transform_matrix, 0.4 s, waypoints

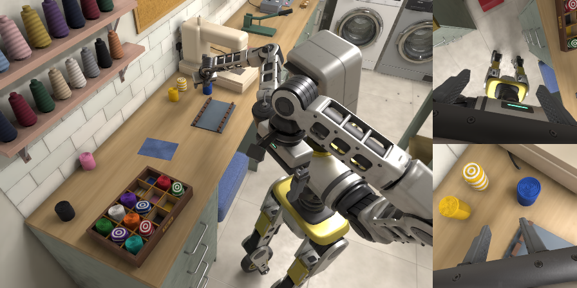R 23 -781 118, -7 -54 -84, -99 14 -1, 48. L 267 83 482, 0 0 -100, 0 -100 0, 110. Base. Camera 582 379 993, -34 -61 -71, -88 48 1
right matrix: -0.119 -0.990 -0.069 0.023 -0.828 0.137 -0.544 -0.781 0.548 -0.008 -0.836 0.118; gripper: 0.048
left matrix: 1.000 0.001 0.000 0.267 0.001 -1.000 -0.001 0.083 0.000 0.001 -1.000 0.482; gripper: 0.110
base: 0.000 0.000 0.000

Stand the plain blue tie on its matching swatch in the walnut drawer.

right matrix: -0.176 -0.977 -0.117 -0.043 -0.819 0.211 -0.533 -0.835 0.546 0.002 -0.838 0.111
